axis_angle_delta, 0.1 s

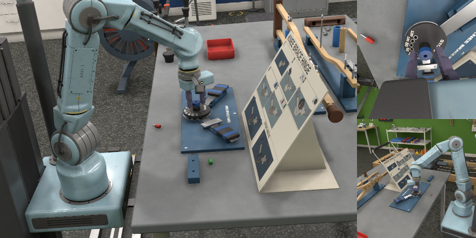R 411 115 862, -1 -1 -100, 86 51 -1, 35. Base. Camera 447 -1239 1527, -5 88 -47, 100 1 -9

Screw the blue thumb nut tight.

position: 0.5 -0.4 0.0; rotation: 0.02 0.02 1.00 22.8
base: 0.0 0.0 0.0
